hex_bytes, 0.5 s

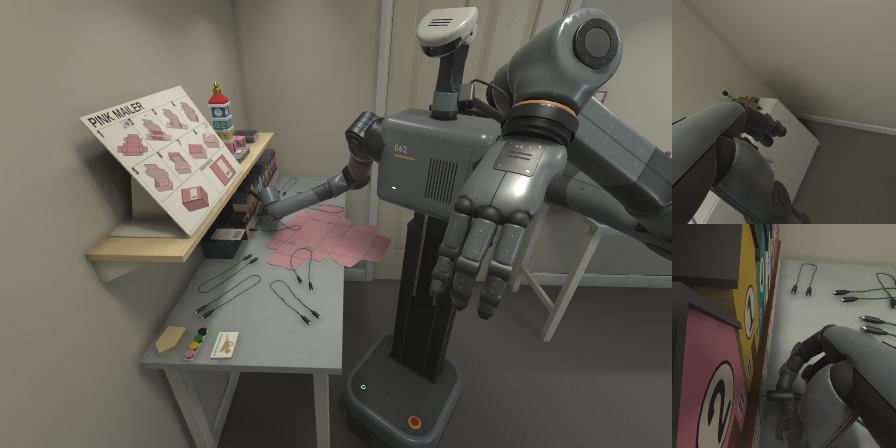R -339 720 1280, -50 85 12, 31 5 95, 0, tips 13 36 106, 25 54 110, 6 45 64, -14 43 57. L 148 219 288, 0 100 0, 61 0 79, 96, tips 17 13 122, 29 -106 123, 6 -107 125, -18 -107 121. Base. Camera 743, 0 51 86, 100 0 0

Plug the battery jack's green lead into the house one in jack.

7958947E1800800800FFF7D97EF8037FA82781D80080080080080080080D7F97FD80080080000080080080080080080080080080080080080080480080E
